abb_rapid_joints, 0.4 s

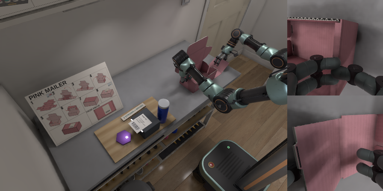R joints 25 12 70 41 -97 -91, 546 -220 28, 0 50 -87, 0 87 50, 60, tips 0 -39 137, 12 38 138, -12 38 138. L joints 28 -1 78 28 -107 -81, 550 118 88, -5 -47 -88, -1 88 -47, 0, tips 0 3 126, 12 -1 128, -12 -2 128. Torso joints 775. Base. Camera 74 888 913, 50 -42 -76, -63 -77 0
T_ROB_R: MoveAbsJ [24.8,12.3,70.3,41.0,-96.8,-90.7], vmax, fine, tool0;
T_ROB_R: g_MoveTo 60.3;
T_ROB_R: Set_thumb [0.0,-39.4,137.3];
T_ROB_R: Set_index [11.5,37.9,138.4];
T_ROB_R: Set_middle [-11.5,38.1,138.3];
T_ROB_L: MoveAbsJ [28.2,-1.2,78.2,28.5,-106.9,-81.1], vmax, fine, tool0;
T_ROB_L: g_MoveTo 0.0;
T_ROB_L: Set_thumb [0.0,3.4,126.5];
T_ROB_L: Set_index [11.5,-1.1,128.4];
T_ROB_L: Set_middle [-11.5,-1.5,127.6];
Set_torso [774.8];
Set_base [0.0,0.0,0.0];

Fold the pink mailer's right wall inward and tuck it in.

T_ROB_R: MoveAbsJ [24.6,9.7,73.5,48.0,-98.1,-86.8], vmax, fine, tool0;
T_ROB_R: g_MoveTo 60.7;
T_ROB_R: Set_thumb [0.0,-39.6,137.2];
T_ROB_R: Set_index [11.5,38.2,138.5];
T_ROB_R: Set_middle [-11.5,38.4,138.4];
T_ROB_L: MoveAbsJ [28.1,-1.2,77.5,28.4,-106.6,-81.1], vmax, fine, tool0;
T_ROB_L: g_MoveTo 0.2;
T_ROB_L: Set_thumb [0.0,-4.2,121.5];
T_ROB_L: Set_index [11.5,6.1,124.3];
T_ROB_L: Set_middle [-11.5,5.7,124.7];
Set_base [0.0,0.1,0.0];
